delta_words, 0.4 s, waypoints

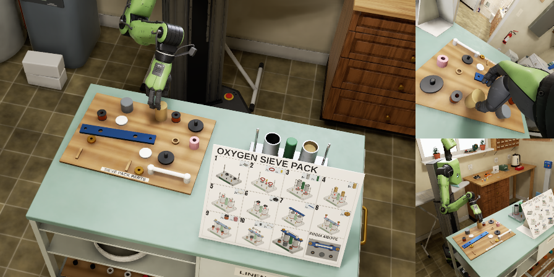R -97 1397 1300, 0 100 0, -41 0 -91, 50, tips 15 14 124, 24 79 125, 6 79 125, -10 41 66. Base. Camera 1500, 3 78 63, 100 -4 0

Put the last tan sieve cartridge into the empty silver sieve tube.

R left 1 down 32 away 2 ccw 2 open 1t500500500i500500500m500500500r500500500 B500500500
